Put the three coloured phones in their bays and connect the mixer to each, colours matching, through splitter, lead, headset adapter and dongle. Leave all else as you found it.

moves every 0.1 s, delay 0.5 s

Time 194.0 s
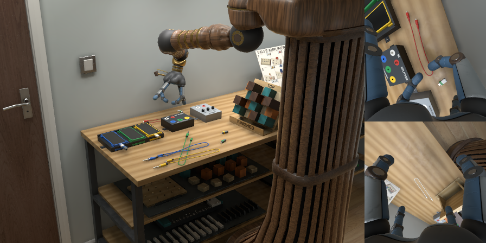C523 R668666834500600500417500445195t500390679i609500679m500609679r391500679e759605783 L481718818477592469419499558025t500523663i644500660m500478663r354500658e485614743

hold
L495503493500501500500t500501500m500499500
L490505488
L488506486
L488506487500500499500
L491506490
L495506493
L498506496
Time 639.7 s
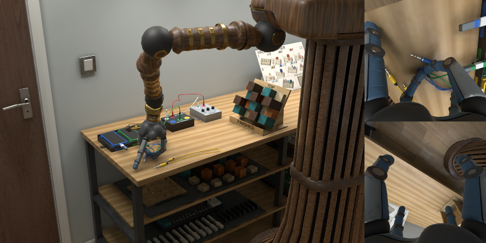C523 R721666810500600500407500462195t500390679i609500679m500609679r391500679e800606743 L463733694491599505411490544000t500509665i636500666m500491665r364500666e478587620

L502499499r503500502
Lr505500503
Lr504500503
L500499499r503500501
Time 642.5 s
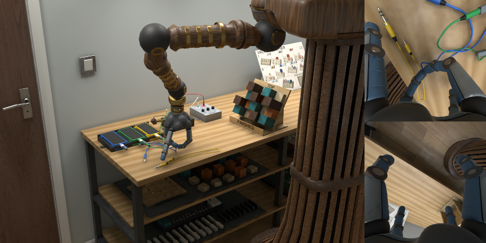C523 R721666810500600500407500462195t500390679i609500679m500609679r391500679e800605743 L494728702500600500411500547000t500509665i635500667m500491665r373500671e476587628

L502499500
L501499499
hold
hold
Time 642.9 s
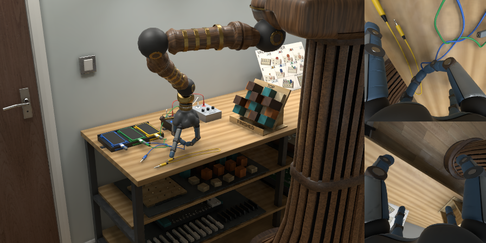C523 R721666810500600500407500462195t500390679i609500679m500609679r391500679e800605743 L503727708500600500411500547000t500509665i635500667m500491665r373500671e474591633

hold
hold
L503500501
L507500504
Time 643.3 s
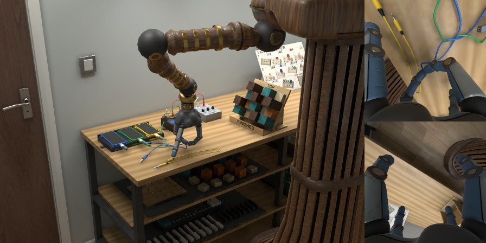C523 R721666810500600500407500462195t500390679i609500679m500609679r391500679e800605743 L505727709500600500412500547000t500509665i635500667m500491665r373500671e474592634

L512499507500499500500
L515499510500498500500
L516500511500497500500
L516500510
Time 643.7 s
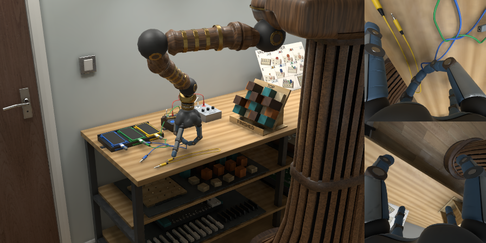C523 R721666810500600500407500462195t500390679i609500679m500609679r391500679e800605743 L505727709500600500412500547000t500509665i635500667m500491665r373500671e474592634

L516499510501498500500
L516499511501498500500
L516500511500498500500
L517500511500498500500
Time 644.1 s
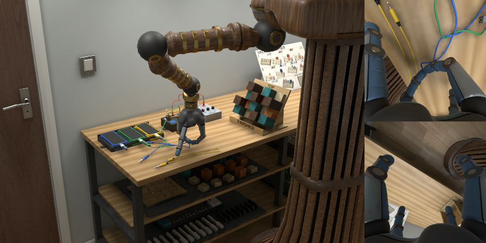C523 R721666810500600500407500462195t500390679i609500679m500609679r391500679e800605743 L510727713500600500411500545000t500509665i635500667m500491665r373500671e473595637

L517500511500498500500
L516499510500498500500
L516499510500498500500
L515500510501498500500
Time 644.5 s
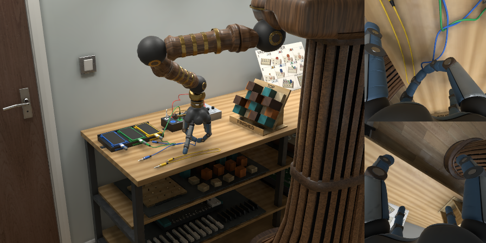C523 R721666810500600500407500462195t500390679i609500679m500609679r391500679e800605743 L517727718500600501409500542000t500509665i635500667m500491665r373500671e472601642

L513500508501498500500
L509499505
L504499502
hold
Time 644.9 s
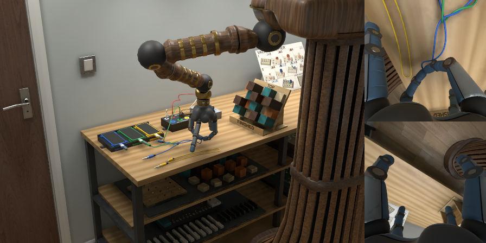C523 R721666810500600500407500462195t500390679i609500679m500609679r391500679e800605743 L524727723500600500408500539000t500509665i635500667m500491665r373500671e471606648

hold
hold
hold
hold
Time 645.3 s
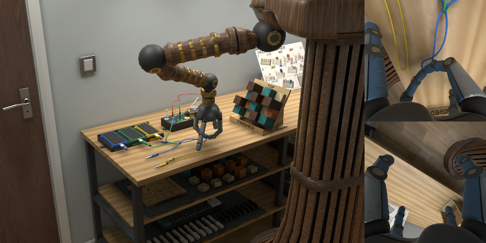C523 R721666810500600500407500462195t500390679i609500679m500609679r391500679e800605743 L529727726500600501407499536000t500509665i635500667m500491665r373500671e472610653

hold
L500500499
hold
hold
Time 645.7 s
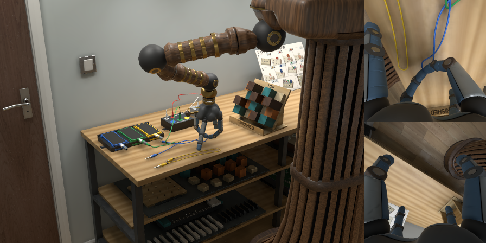C523 R721666810500600500407500462195t500390679i609500679m500609679r391500679e800605743 L529727727500600501407499536000t500509665i635500667m500491665r373500671e472611653

L503499502500498500500
L507497505500496500500
L511495508500495500500
L514494511500494500500
L516495512500493500500
L516494512500492500500
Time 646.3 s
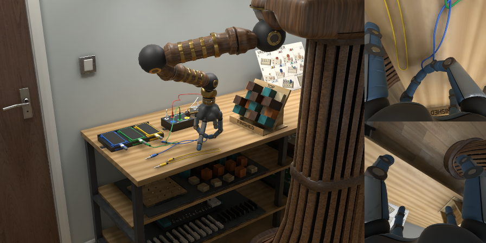C523 R721666810500600500407500462195t500390679i609500679m500609679r391500679e800605743 L529727727500600501407499536000t500509665i635500667m500491665r373500671e472611653

L516494512500492500500
L516494512500493500500
L516494512500493500500
L515494512500493500500e504516515
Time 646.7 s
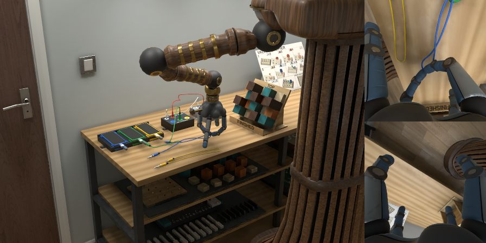C523 R721666810500600500407500462195t500390679i609500679m500609679r391500679e800605743 L535725731500600500404500527000t500509665i635500667m500491665r373500671e472614657

L515494512501493500500
L516494512501493500500
L516494512500493500500
L514495512500493500500
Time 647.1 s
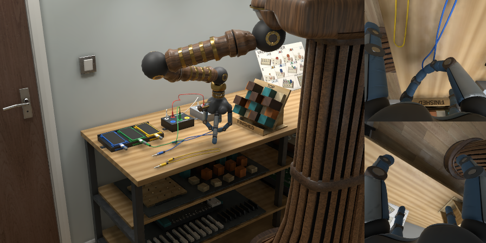C523 R721666810500600500407500462195t500390679i609500679m500609679r391500679e800605743 L542723737500600500401500516000t500509665i635500667m500491665r373500671e473620664

L512496509500494500500
L508497506500496500500
L504498502
hold
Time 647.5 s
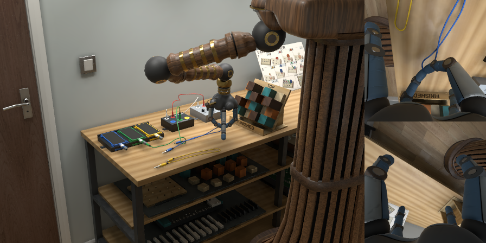C523 R721666810500600500407500462195t500390679i609500679m500609679r391500679e800606743 L549720743499600500400499504000t500508665i635500667m500491665r373500671e475627671

hold
hold
hold
L502496499501499500500
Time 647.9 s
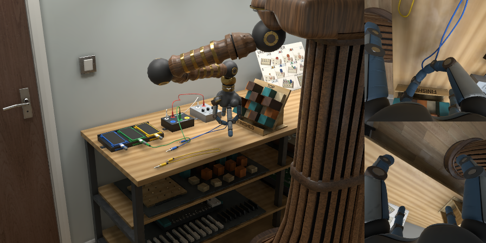C523 R721666811500600500407500462195t500390679i609500679m500609679r391500679e800606743 L554719747499600500400499496000t500508665i635500667m500491665r373500671e477631678

L505492497501497500500
L508488496500496500500
L510485495500496499500
L510484495500495500500
L511485494500495500500
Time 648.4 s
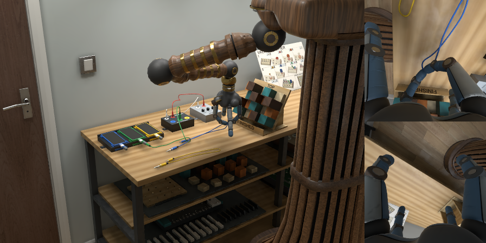C523 R721666810500600500407500462195t500390679i609500679m500609679r391500679e800606742 L554719746499600500400499497000t500508665i635500667m500491665r373500671e477631678

L511484495500495500500
L511484495500495500500
L511484495500495500500
L511484495500495500500
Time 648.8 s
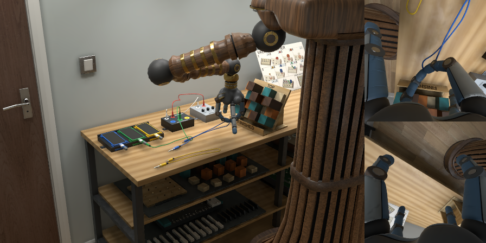C523 R721666810500600500407500462195t500390679i609500679m500609679r391500679e800606742 L557714745500600501400500491000t500509665i635500667m500491665r373500671e478631679

L511484494499495500500
L511485494500495499500
L509488496500496499500
L507491497500497500500
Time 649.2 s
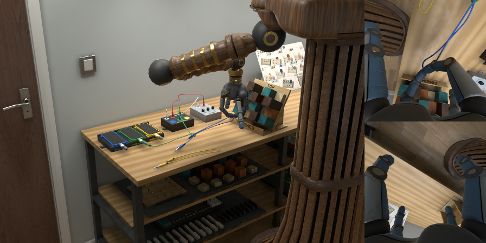C523 R721666810500600500407500462195t500390679i609500679m500609679r391500679e800606743 L562707743499600501401499483000t500509665i635500667m500491665r373500671e478632681

L504495498
L502498499
hold
hold
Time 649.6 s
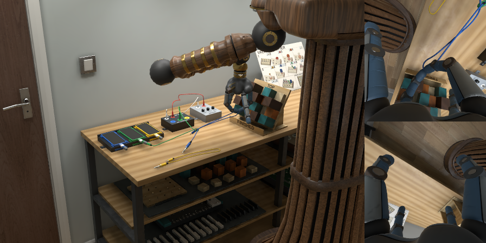C523 R721666811500600500407500462195t500390679i609500679m500609679r391500679e800606743 L566700741500600501403500475000t500509665i635500667m500491665r373500671e479633684

hold
L497498499
L492495498
L485493497
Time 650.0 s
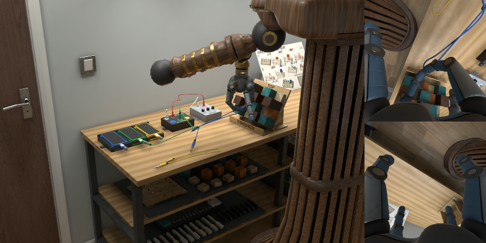C523 R721666810500600500407500462195t500390679i609500679m500609679r391500679e800606743 L568698740499600501404500472000t500510665i635500667m500491666r373500671e480634686

L478491496
L474488495
L471486495
L470483495
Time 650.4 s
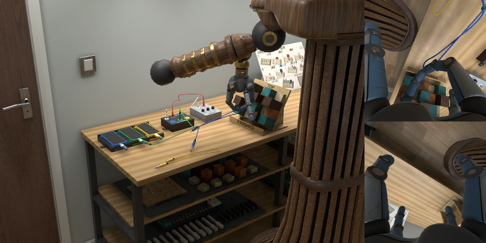C523 R721666810500600500407500462195t500390679i609500679m500609679r391500679e800606742 L567697740500600501404500472000t500509665i635500667m500491666r373500671e479633685

L470479494
L471476494
L471474494
L470472494
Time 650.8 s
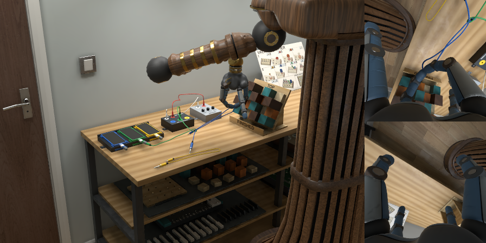C523 R721666810500600500407500462195t500390679i609500679m500609679r391500679e800606742 L559693739500600501404500472000t500509665i635500667m500492665r373500671e476628676

L470472494
L470474494
L471476493
L473479493
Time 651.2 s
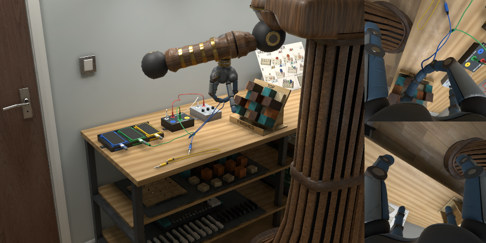C523 R721666810500600500407500462195t500390679i609500679m500609679r391500679e800606742 L546684737500600501404500473000t500509665i635500667m500492665r373500671e473618663

L473481493
L474483492
L475484492
L475485493e503488482
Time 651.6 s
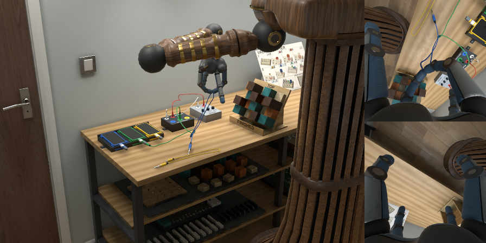C523 R721666810500600500407500462195t500390679i609500679m500609679r391500679e800606743 L532672735500600501404500472000t500509665i635500667m500492665r373500671e472609650

L475484493e503487483
L476485493e503489485
L479486493
L484490495
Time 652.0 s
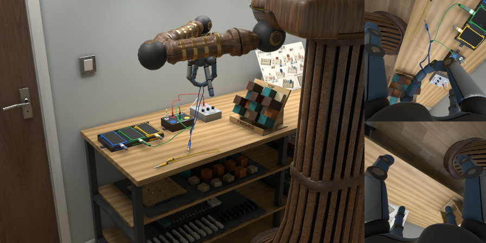C523 R721666810500600500407500462195t500390679i609500679m500609679r391500679e800606743 L520664733500600501404500473000t500509665i635500667m500492665r373500671e473603640

L490494496
L495497497
hold
hold
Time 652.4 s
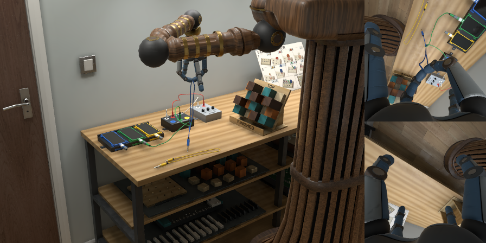C523 R721666810500600500407500462195t500390679i609500679m500609679r391500679e800606743 L509657730500600501404500473000t500509665i635500667m500492665r373500671e474598632

hold
hold
hold
hold
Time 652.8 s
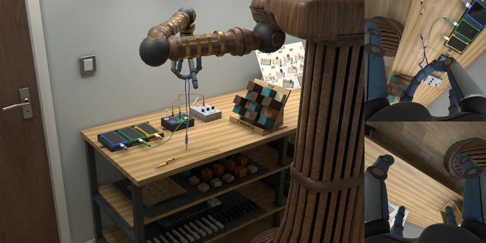C523 R721666810500600500407500462195t500390679i609500679m500609679r391500679e800606743 L504654728500600501404500472000t500509665i635500667m500492665r373500671e475597629

Le500491501
Le499480499
L500499499e500474498
Le501473499
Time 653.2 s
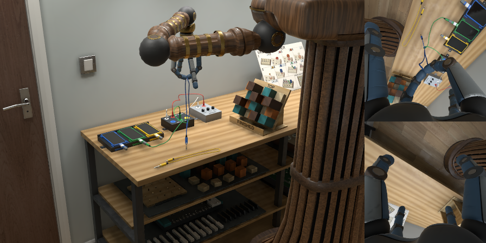C523 R721666810500600500407500462195t500390679i609500679m500609679r391500679e800606743 L504654728500600501404500472000t500509665i635500667m500492665r373500671e475597629

Le502469500
Le503471501
Le503471500
Le504472502
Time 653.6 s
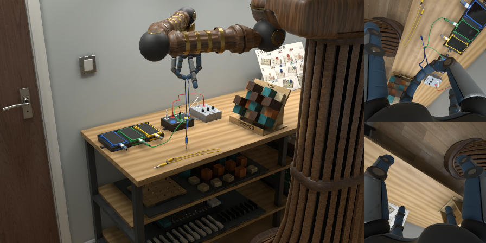C523 R721666810500600500407500462195t500390679i609500679m500609679r391500679e800605743 L504654728500600500404500472000t500509665i635500667m500492665r373500671e475592628

Le505470503
Le505472503
Le505474503
L499500497e505479501
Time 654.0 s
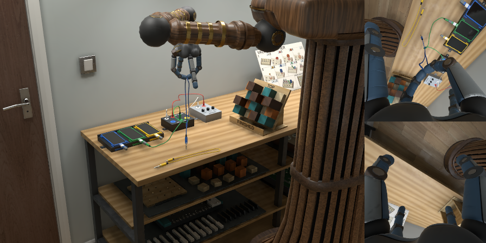C523 R721666810500600500407500462195t500390679i609500679m500609679r391500679e800606743 L504654729499600500404499472000t500509665i635500667m500492665r373500671e476579628

L495502492500499500500e505490496
L489504485500498500500e506500485
L484508477500497500500e508506475
L479510471500497500500e510509469
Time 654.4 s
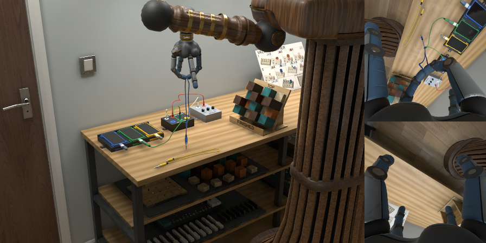C523 R721666810500600500407500462195t500390679i609500679m500609679r391500679e800606743 L504654729499600500404500472000t500509665i635500667m500492665r373500671e478566629

L477512468500496500500e512510467
L476512467500496500500e515506467
L476512468500496500500e516503471
L478511470500496500500e517482483
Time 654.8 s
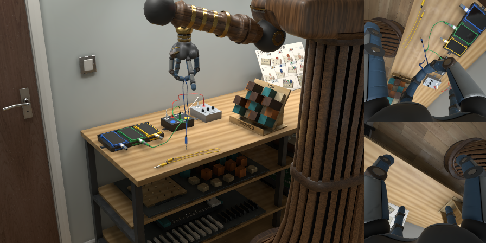C523 R721666811500600500407500462195t500390679i609500679m500609679r391500679e800606743 L500655724499600500404499470000t500509665i635500667m500492665r373500671e481561626

L481509474500497501500e518455497
L483507477500498501500e518446506
L483508478500498501500e515455510
L482511476500498501500e512468509
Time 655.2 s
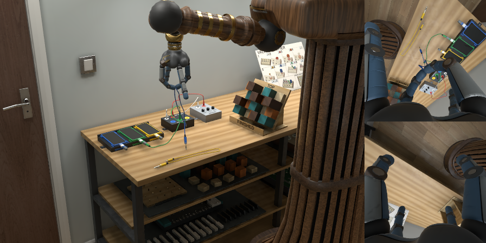C523 R721666810500600500407500462195t500390679i609500679m500609679r391500679e800606743 L490661711500600501406500465000t500509665i635500667m500492665r373500671e487565611

L481514476500498500500e507482505
L481516478e502494502
L481517479e500500500
L482518480e499504499
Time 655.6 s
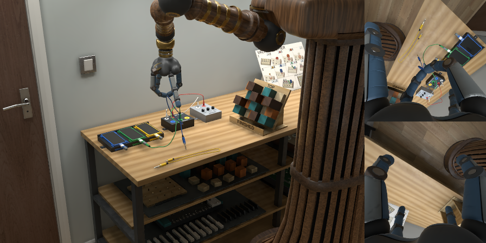C523 R721666810500600500407500462195t500390679i609500679m500609679r391500679e800606743 L481666700500600501408500461000t500509665i635500667m500492665r373500671e494550607

L483517481e498505499
L483516481e497506499
L483516481e497507498
L483517480e497508498
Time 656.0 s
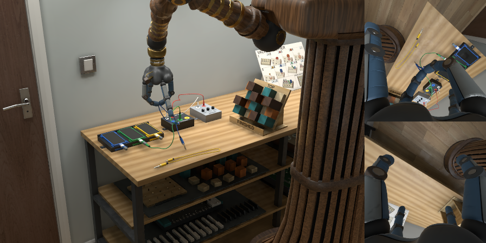C523 R721666810500600500407500462195t500390679i609500679m500609679r391500679e800605743 L472672690500600501409501459000t500509665i635500667m500492665r373500671e498541609

L482517480e497509498
L482517480e497510497
L483516480e496512498
L483516480e496511498
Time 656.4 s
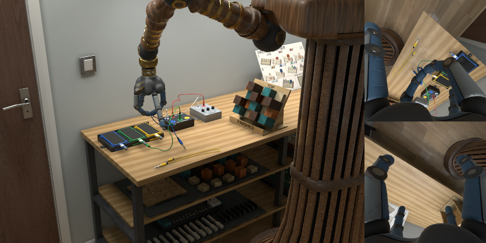C523 R721666810500600500407500462195t500390679i609500679m500609679r391500679e800606743 L464680682501600501409501459000t500509665i635500667m500492665r373500671e497544608

L483516481e496512497
L484515482e496512498
L487512485e497510499
L492509489e498507499
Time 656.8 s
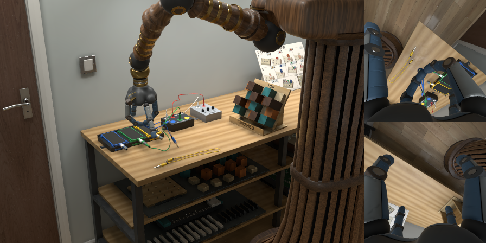C523 R721666810500600500407500462195t500390679i609500679m500609679r391500679e800606743 L456688673501600501409501459000t500509665i635500667m500492665r373500671e496548606

L496504494
L498500497
hold
hold
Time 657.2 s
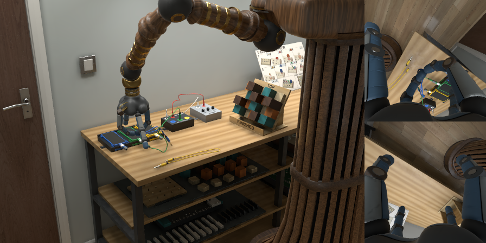C523 R721666810500600500407500462195t500390679i609500679m500609679r391500679e800606743 L448696666501600501409501459000t500509665i635500667m500492665r373500671e494554604

hold
hold
hold
hold
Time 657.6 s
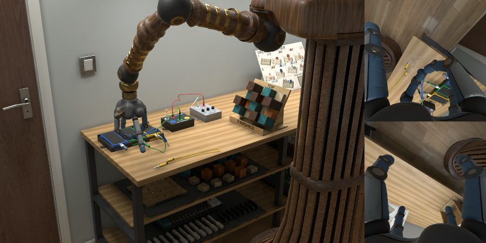C523 R721666810500600500407500462195t500390679i609500679m500609679r391500679e800606743 L446698664500600501409500459000t500509665i635500667m500492665r373500671e494556604

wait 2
L500504497500499500500
L499510494500498500500
L496516490500497500500
L494519487500496501500e496514499
L493519486500495501500e497513498
L493517485500496500500e497513498
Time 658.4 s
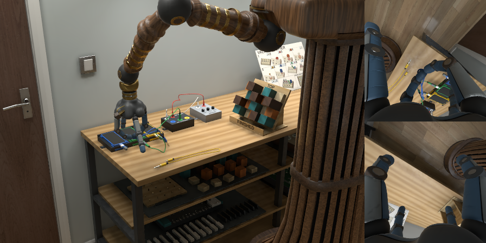C523 R721666810500600500407500462195t500390679i609500679m500609679r391500679e800606743 L446698664500600501409500459000t500509665i635500667m500492665r373500671e494556604

L493512484e499508498
L492507484e499504500
L492505483e500500500
L492505483e500502499
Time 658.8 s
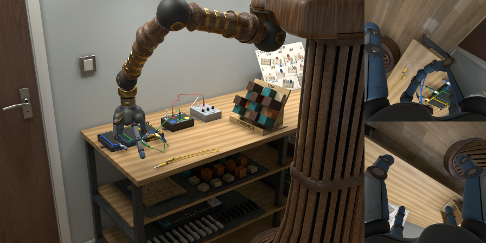C523 R721666810500600500407500462195t500390679i609500679m500609679r391500679e800606743 L445704660500600501411500455000t500509665i635500667m500491665r373500671e493561603

L492505483e500503499
L492505484e499501501
L494503487
L496502491
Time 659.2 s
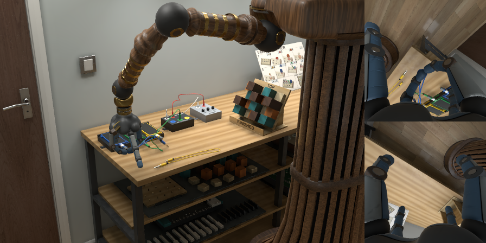C523 R721666810500600500407500462195t500390679i609500679m500609679r391500679e800606743 L441710654500600501412501452000t500509665i635500667m500491665r373500671e492565602

L499501495
hold
hold
hold
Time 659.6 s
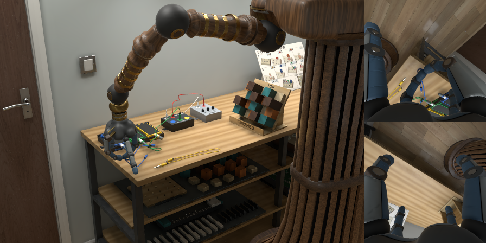C523 R721666810500600500407500462195t500390679i609500679m500609679r391500679e800606743 L437713647500600501412500452000t500509665i635500667m500492665r373500671e492566601

hold
L502493503498500500500
L504485507497499498500e496485512
L507475514495500496500e494478519
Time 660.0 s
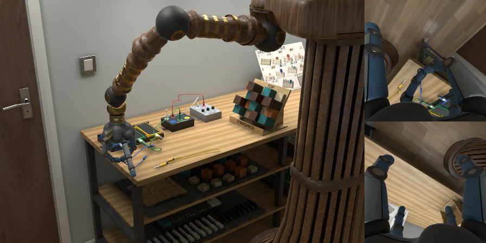C523 R721666810500600500407500462195t500390679i609500679m500609679r391500679e800606743 L436714644500600501412500452000t500509665i635500667m500492665r373500671e492567601

L509466518493500495500e494474523
L510460522492500494500e496478519
L511458523491500494500e497485514
L511458523491500493500e497492510
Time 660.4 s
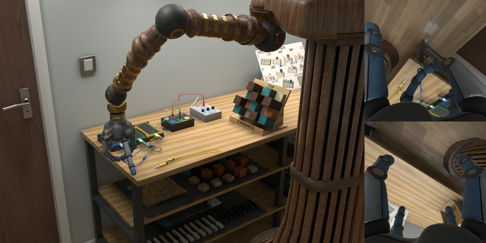C523 R721666810500600500407500462195t500390679i609500679m500609679r391500679e800606743 L436712645500600499412500452000t500509665i635500667m500492665r373500671e492566602

L511458522491500493500e496492513
L512459522492500493500e495494513
L512460524492501494500e495494514
L513462523494501496500e497497509
